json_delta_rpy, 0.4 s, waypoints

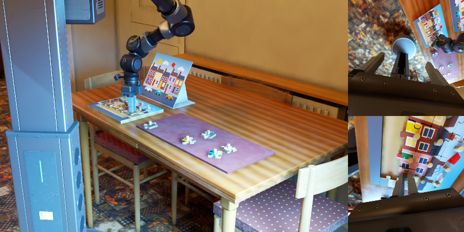R 354 -231 808, 0 0 -100, 94 -34 0, 10. L 316 27 1257, 0 0 -100, 0 -100 0, 110. Base. Camera -1392 -494 1420, 94 4 -34, 5 -100 1

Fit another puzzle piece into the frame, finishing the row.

{"right": {"position": {"x": -0.2, "y": 0.0, "z": -4.3}, "grip": 0.00}, "left": {"position": {"x": -0.1, "y": -0.1, "z": 0.0}}, "base": {"forward": 0.1, "left": -0.2, "turn_left": 0.0}}
